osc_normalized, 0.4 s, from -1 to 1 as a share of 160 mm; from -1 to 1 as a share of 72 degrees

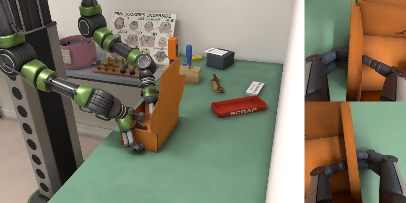R 511 -102 10, 47 2 -88, 7 -100 2, 4, tips 0 -12 128, 12 9 130, -12 10 131. L 491 101 14, 50 0 -87, 8 -100 4, 21, tips 0 21 128, 12 -18 130, -12 -17 130. Base. Camera 1039 -850 696, -47 74 -48, 86 51 -5

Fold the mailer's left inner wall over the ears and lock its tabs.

[0.000, 0.000, 0.000, 0.000, 0.000, 0.000, 1.00, 0.000, 0.000, 0.000, 0.000, 0.000, 0.000, 0.000, 0.000, 0.000, 0.001, 0.010, 0.011, 0.018, -0.002, 0.006, 1.00, 0.000, -0.028, -0.020, 0.000, 0.027, -0.016, 0.000, 0.028, -0.013, 0.000, 0.000, 0.000]
